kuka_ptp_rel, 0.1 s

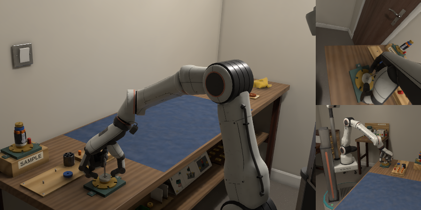R joints 55 12 107 20 58 -90, 451 -365 31, -10 4 -99, 99 1 -10, 25, tips 24 33 155, 24 97 156, 9 62 96, -14 59 85, -31 57 78. Torso joints 337. Base. Camera 380 789 703, -9 -94 -33, -100 8 3

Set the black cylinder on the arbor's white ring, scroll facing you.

GRIP(26.1)
SET_thumb({thumb_x 0.3, thumb_y 1.1, thumb_z 0.0})
SET_middle({middle_x 0.0, middle_y 0.0, middle_z 1.2})
SET_ring({ring_x 0.1, ring_y -0.2, ring_z 1.6})
SET_little({little_x 0.3, little_y -0.4, little_z 1.1})
